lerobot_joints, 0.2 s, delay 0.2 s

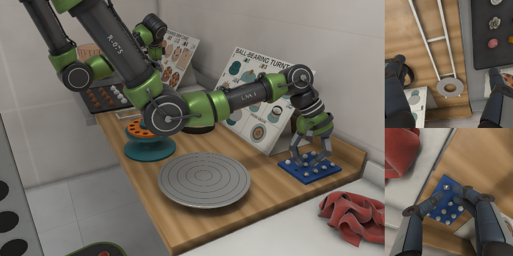R joints 18 22 80 -26 -72 -137, 613 -437 62, -1 1 -100, -52 86 1, 15, tips 0 -17 145, 12 15 147, -12 15 147. L joints 0 10 109 -36 -98 -126, 534 280 131, 0 -1 -100, 42 91 -1, 126, tips 0 86 139, 12 -85 140, -12 -85 140. Torso joints 662. Base. Camera -58 -837 522, 51 73 -45, 82 -57 0
{"right_j1.pos": 17.6, "right_j2.pos": 22.1, "right_j3.pos": 80.4, "right_j4.pos": -26.2, "right_j5.pos": -72.5, "right_j6.pos": -137.5, "right_grip.pos": 12, "right_thumb_x.pos": 0.0, "right_thumb_y.pos": -16.6, "right_thumb_z.pos": 145.2, "right_index_x.pos": 11.5, "right_index_y.pos": 15.4, "right_index_z.pos": 146.6, "right_middle_x.pos": -11.5, "right_middle_y.pos": 15.3, "right_middle_z.pos": 146.7, "left_j1.pos": -0.3, "left_j2.pos": 10.2, "left_j3.pos": 109.1, "left_j4.pos": -35.8, "left_j5.pos": -98.2, "left_j6.pos": -126.4, "left_grip.pos": 100, "left_thumb_x.pos": 0.0, "left_thumb_y.pos": 86.0, "left_thumb_z.pos": 139.1, "left_index_x.pos": 11.5, "left_index_y.pos": -84.8, "left_index_z.pos": 140.0, "left_middle_x.pos": -11.5, "left_middle_y.pos": -85.1, "left_middle_z.pos": 139.9, "t1.pos": 661.9, "forward.pos": 0.0, "left.pos": 0.0, "turn_left.pos": 0.0}

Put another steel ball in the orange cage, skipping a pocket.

{"right_j1.pos": 18.1, "right_j2.pos": 22.8, "right_j3.pos": 76.9, "right_j4.pos": -27.0, "right_j5.pos": -69.7, "right_j6.pos": -135.6, "right_grip.pos": 12, "right_thumb_x.pos": 0.0, "right_thumb_y.pos": -16.6, "right_thumb_z.pos": 144.7, "right_index_x.pos": 11.5, "right_index_y.pos": 15.5, "right_index_z.pos": 146.2, "right_middle_x.pos": -11.5, "right_middle_y.pos": 15.5, "right_middle_z.pos": 146.2, "left_j1.pos": -0.3, "left_j2.pos": 10.1, "left_j3.pos": 109.1, "left_j4.pos": -35.8, "left_j5.pos": -98.2, "left_j6.pos": -126.4, "left_grip.pos": 100, "left_thumb_x.pos": 0.0, "left_thumb_y.pos": 86.3, "left_thumb_z.pos": 139.0, "left_index_x.pos": 11.5, "left_index_y.pos": -85.4, "left_index_z.pos": 140.1, "left_middle_x.pos": -11.5, "left_middle_y.pos": -84.8, "left_middle_z.pos": 140.6, "t1.pos": 661.9, "forward.pos": 0.1, "left.pos": 0.0, "turn_left.pos": 0.0}
